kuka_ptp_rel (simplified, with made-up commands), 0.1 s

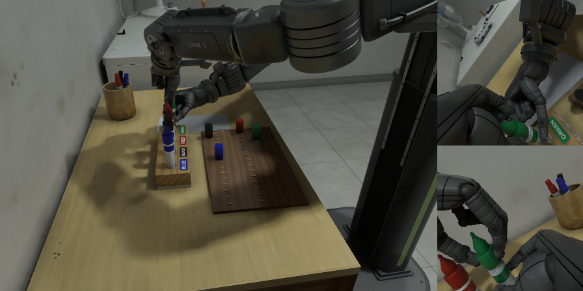R joints 19 27 -51 92 -35 -25 149, 563 -37 828, 47 82 -34, 87 -50 0, 9, tips 13 23 105, 13 52 106, 6 37 56, -8 35 50, -18 34 45. L joints 71 18 -87 71 95 -49 -51, 563 -33 873, 16 0 -99, 4 100 1, 14, tips 13 -26 105, 20 -54 105, 5 -52 105, -8 -37 47, -18 -35 43. Torso joints 735. Base. Camera 555 682 1195, -13 -83 -54, -99 16 -1

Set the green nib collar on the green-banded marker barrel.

R: GRIP(0.0)
L: PTP_REL {A1 0.44, A2 -4.09, A3 1.50, A4 -8.26, A5 2.57, A6 -8.17, A7 -14.23}
L: GRIP(0.1)
